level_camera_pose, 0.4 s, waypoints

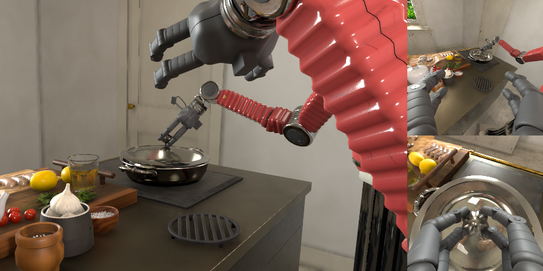R -124 242 1304, -67 74 2, 3 0 100, 20, tips 19 -18 145, 18 18 145, -18 11 142, -18 -10 142. L 3 -10 504, -25 32 91, 95 -11 30, 108, tips 18 62 147, 18 -62 147, -18 -62 147, -18 62 147. Camera 379, 1 17 99, 100 -4 0
R469561576433574502503500600020t500500500i500500500m500500500r500500500 L501497376475532591595489530108t500500500i500500500m500500500r500500500

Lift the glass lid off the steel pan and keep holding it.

R469545566432573502503500600000t499515494i500478491m500481490r500518491 L502507376474516595589467531083t500490500i500517500m500517500r500483500
